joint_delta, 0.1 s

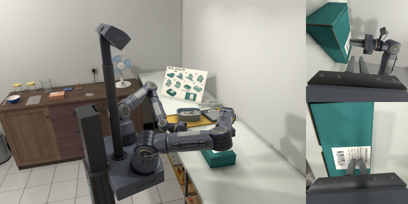R joints 35 66 66 83 -78 83 -33, 549 -214 87, 1 0 -100, 96 -27 1, 12. L joints 25 76 40 125 -36 -48 34, 438 -95 135, 56 -82 -9, 5 -8 100, 14. Torso joints 584. Base. Camera -325 -1045 935, 41 81 -43, 88 -47 -4

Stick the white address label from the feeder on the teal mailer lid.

R497500498495506503497500 L533457511550501501505500 T499 B500500500
